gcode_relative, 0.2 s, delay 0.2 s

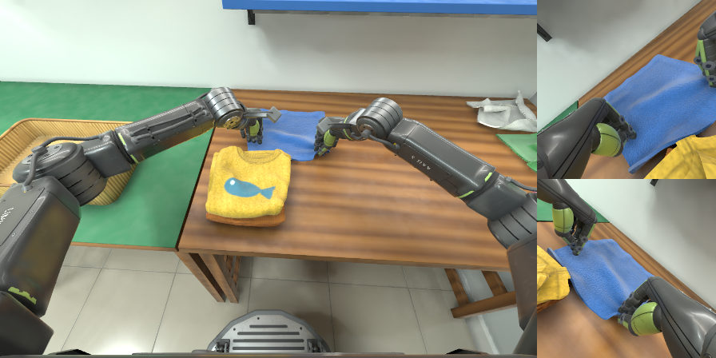R 573 -148 23, 4 15 -99, 97 23 8, 0, tips 15 39 125, 21 52 126, 4 53 125, -12 47 122, -28 49 109. L 614 31 21, 5 -12 -99, -97 22 -7, 0, tips 13 -54 117, 22 -43 123, 2 -49 125, -13 -47 122, -27 -49 109. Base. Head 0 52. Camera 99 -1 486, 62 0 -78, 0 -100 0

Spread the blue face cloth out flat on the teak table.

T1 G91 G1 X0.4 Y0.1 Z-1.5
T2 G91 G1 X-0.1 Y0.3 Z-0.8
T2 M100 (index) -0.3 1.6 -1.1
